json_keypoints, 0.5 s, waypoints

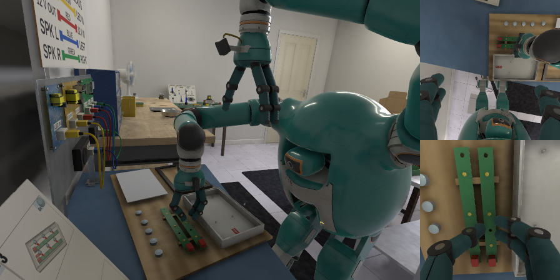R 498 -87 56, -1 -1 -100, -100 -3 1, 11, tips 0 -15 146, 12 14 146, -12 14 147. L 437 45 381, 0 0 -100, 0 -100 0, 126, tips 0 75 145, 12 -74 147, -12 -74 147. Base. Camera 732 414 445, -48 -83 -28, -87 48 7
{"right": {"points": [499.2, -86.7, 175.9, 513.7, -87.0, 55.7, 482.3, -88.0, 56.0], "thumb": [0.0, -14.7, 145.6], "index": [11.5, 13.8, 146.4], "middle": [-11.5, 14.0, 146.8]}, "left": {"points": [437.5, 44.5, 501.2, 437.5, -28.5, 381.2, 437.5, 117.6, 381.2], "thumb": [0.0, 75.1, 145.4], "index": [11.5, -74.0, 146.6], "middle": [-11.5, -74.0, 146.6]}, "base": [0.0, 0.0, 0.000]}

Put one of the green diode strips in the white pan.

{"right": {"points": [498.5, -88.1, 152.5, 513.8, -87.2, 32.4, 482.0, -88.1, 32.6], "thumb": [0.0, -15.0, 145.7], "index": [11.5, 14.6, 146.9], "middle": [-11.5, 14.3, 146.9]}, "left": {"points": [437.4, 44.5, 501.2, 437.4, -28.6, 381.2, 437.4, 117.5, 381.2]}}
